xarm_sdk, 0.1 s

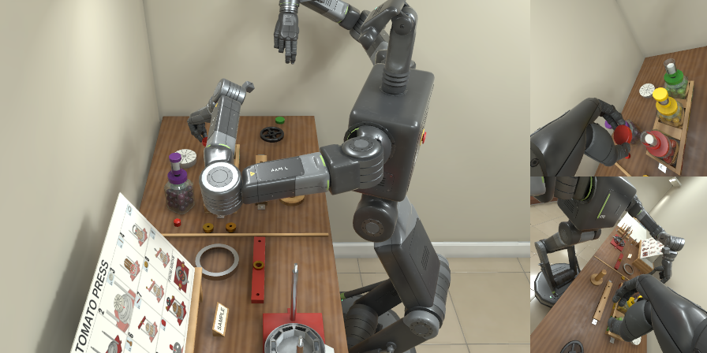R 370 -315 373, 2 0 -100, -29 96 0, 26, tips 15 26 124, 23 67 125, 7 67 125, -10 40 65, -21 39 59. L 489 72 267, 1 0 -100, -95 30 0, 29, tips 15 -23 124, 24 -67 126, 6 -67 125, -10 -42 56, -22 -41 51. Base. Camera -139 1238 1191, 28 -73 -63, -93 -36 0
right.set_servo_cartesian([370.3, -315.1, 372.9, -179.8, 1.3, -163.4])
right.set_gripper_position(232)
right.move_thumb(14.8, 25.9, 124.0)
right.move_index(23.4, 67.1, 125.4)
right.move_middle(6.8, 67.2, 124.9)
right.move_ring(-9.5, 39.7, 65.4)
right.move_little(-21.3, 38.9, 59.5)
left.set_servo_cartesian([488.9, 71.9, 267.3, -179.7, 0.3, -107.4])
left.set_gripper_position(257)
left.move_thumb(15.2, -23.1, 124.3)
left.move_index(24.5, -66.9, 125.7)
left.move_middle(6.0, -67.5, 125.4)
left.move_ring(-9.9, -42.1, 56.1)
left.move_little(-21.7, -41.5, 51.0)
base.move(0.0, 0.0, 0.0)

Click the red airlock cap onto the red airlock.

right.set_servo_cartesian([370.4, -315.1, 373.0, -179.8, 1.3, -163.4])
right.set_gripper_position(235)
right.move_index(23.4, 67.0, 125.4)
right.move_middle(6.8, 67.3, 124.9)
right.move_ring(-9.6, 40.0, 64.8)
right.move_little(-21.5, 39.1, 60.0)
left.set_servo_cartesian([473.1, 51.7, 249.1, -180.2, 0.1, -109.2])
left.set_gripper_position(125)
left.move_thumb(16.5, -47.0, 117.4)
left.move_index(22.6, -55.1, 122.6)
left.move_middle(5.4, -55.4, 121.2)
left.move_ring(-10.0, -42.2, 56.0)
left.move_little(-21.1, -40.6, 51.8)
